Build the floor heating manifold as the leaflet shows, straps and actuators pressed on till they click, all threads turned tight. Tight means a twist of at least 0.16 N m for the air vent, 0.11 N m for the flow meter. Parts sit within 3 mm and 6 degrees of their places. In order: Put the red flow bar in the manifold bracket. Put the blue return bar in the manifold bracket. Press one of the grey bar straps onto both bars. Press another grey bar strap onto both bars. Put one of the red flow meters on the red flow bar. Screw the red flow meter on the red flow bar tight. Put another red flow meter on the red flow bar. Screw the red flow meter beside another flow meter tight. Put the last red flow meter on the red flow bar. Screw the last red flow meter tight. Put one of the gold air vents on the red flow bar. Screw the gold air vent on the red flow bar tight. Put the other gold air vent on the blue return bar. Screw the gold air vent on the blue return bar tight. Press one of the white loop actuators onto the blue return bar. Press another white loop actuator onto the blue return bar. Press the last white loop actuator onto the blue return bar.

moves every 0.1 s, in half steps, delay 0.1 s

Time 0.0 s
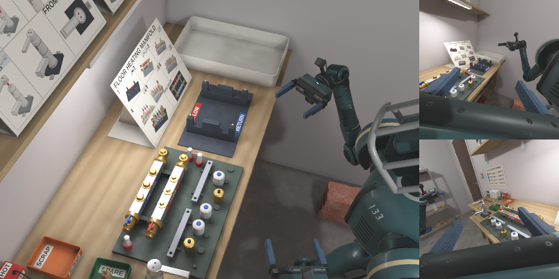C548 R576781539424508436436503576110e646841548 L564778417489507599599512511110e606836341

hold
B502498501
B506493502
B512486504
B518480506
B523475508
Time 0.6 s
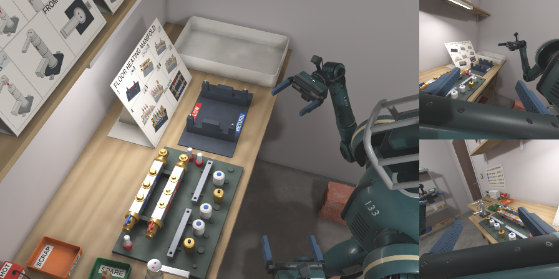C548 R571781544425508435435503576110e640841554 L560777422487507599599512512110e604836346

B527470509
B529468510
B530467511
B529467511
B528469510
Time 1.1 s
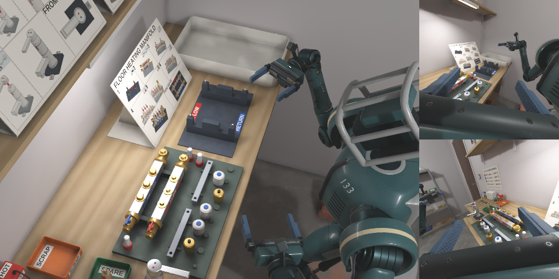C548 R553781560427508432432503573110e622841572 L547778437484507598598512516110e594836363

B525473508
B521477507
B515483505
B509490504
hold
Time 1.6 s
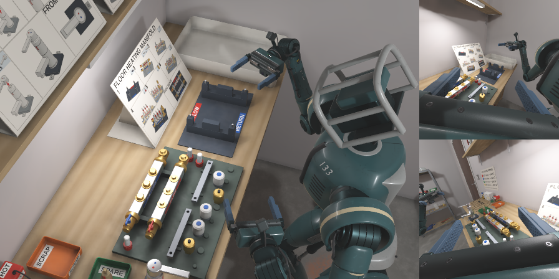C548 R541781571429508430430503571110e610841584 L538778448481507598598512518110e587836375

hold
hold
hold
hold
hold
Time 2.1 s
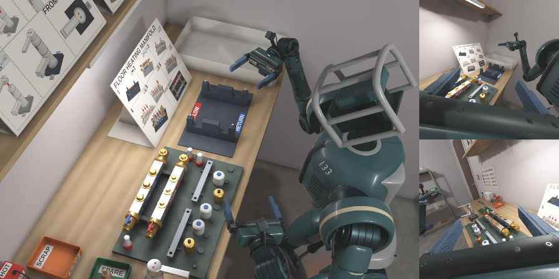C548 R541781570429508430430503571110e610841584 L538778447481507598598512518110e587836374

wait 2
R496500498
R493498493498496500500
R489496489498494502500
R483496486498492502500
R478494482496490502500e474498499
R472492475496488502500e468498499
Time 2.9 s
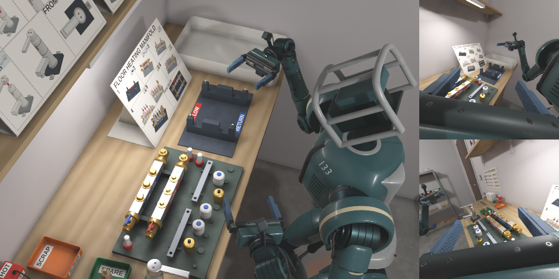C548 R538780568433506426426504568110e606840585 L538778447481507598598512518110e587835374

R469490471496488502500e468496501
R465490466496486502500e466496502
R462490460494484501500
R461488454494482501500
R459488445496480502500
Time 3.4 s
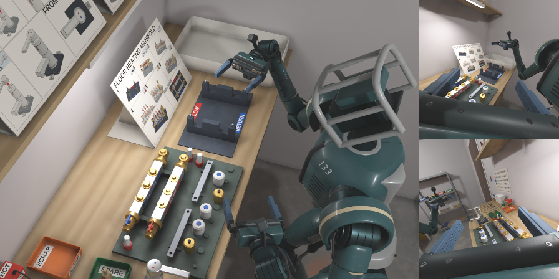C548 R528778558444501417418506556110e596838585 L538778447481507598598512518110e587836374

R458490441498480500500
R456492435500482498500
R457492429500482498500
R458494425502480498500e450476501
R460498423504480496500e453470505
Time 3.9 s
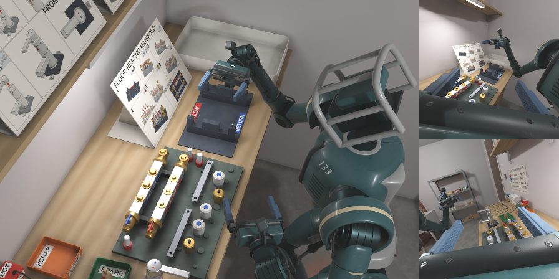C548 R516775540461500408408507539110e582833585 L538778447481507598598512518110e587836374

R462504420506482497500e453468503
R464510418508484497500e454468499
R466514418513486495500e454464501
R468520420515488493500e456462501
R470528422515490493500e458460502
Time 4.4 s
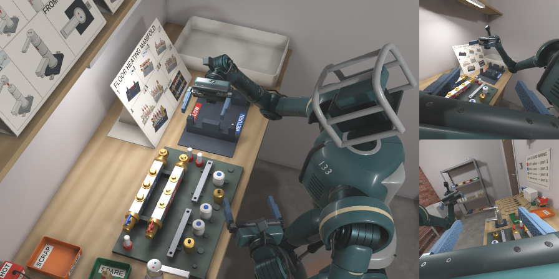C548 R506777518477510403403509524110e569823585 L538778447481507598598512518110e587836374

R471534427517490496500e462458502
R475540435521492496500e466456502
R474546443521496496500e470454503
R473552451521498496500e474456503
R474554463523500496500e474456501
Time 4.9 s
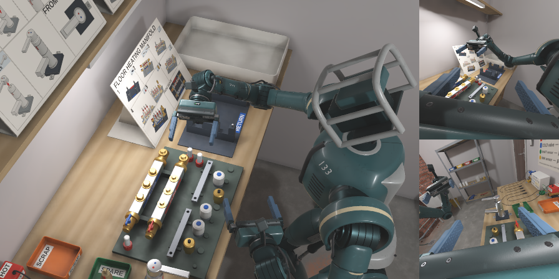C548 R498788499485527405402510518110e559811586 L538778447481507598598512518110e587836374

R475554473524500499500e478456502
R474556481522502498500e481456504
R473556489522504498500e483456504
R474552499522504500500e488464503
R475548505520504502500e490464503
